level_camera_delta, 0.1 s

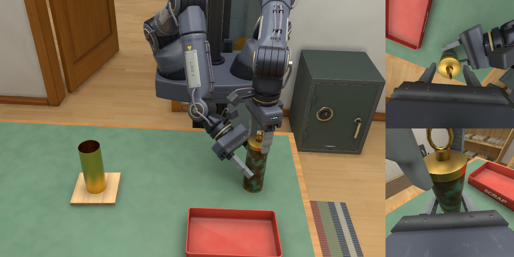R 181 713 798, 66 47 -59, -67 0 -74, 55. L 181 617 800, 0 100 0, -29 0 96, 67. Base. Camera 1623, 1 59 81, 100 -1 0

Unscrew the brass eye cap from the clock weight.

R500500500500500500494 L500500500500557500500 B500500500
